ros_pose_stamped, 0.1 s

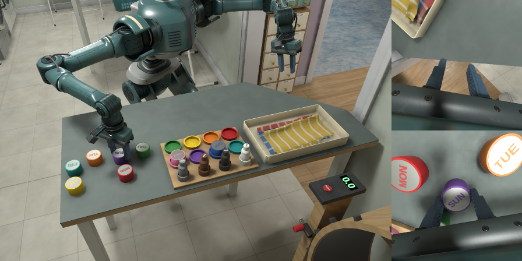R 293 -527 34, -1 -1 -100, -97 -23 1, 50. L 544 159 144, 24 -1 -97, -97 5 -25, 39. Base. Camera 1006 -916 822, -50 55 -67, 75 66 -2
right_pose: {position: {x: 0.2929, y: -0.5275, z: 0.0340}, orientation: {x: 0.785, y: -0.619, z: -0.001, w: 0.007}}
right_gripper: {position: 0.0497}
left_pose: {position: {x: 0.5439, y: 0.1586, z: 0.1441}, orientation: {x: -0.683, y: 0.720, z: -0.090, w: 0.085}}
left_gripper: {position: 0.0389}
base: {forward: 0.0000, left: 0.0000, turn_left: 0.000}

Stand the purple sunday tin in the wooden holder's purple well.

right_pose: {position: {x: 0.2929, y: -0.5275, z: 0.0400}, orientation: {x: 0.785, y: -0.619, z: -0.001, w: 0.007}}
right_gripper: {position: 0.0439}
left_pose: {position: {x: 0.5440, y: 0.1585, z: 0.1441}, orientation: {x: -0.683, y: 0.720, z: -0.090, w: 0.085}}
base: {forward: 0.0000, left: 0.0001, turn_left: 0.000}
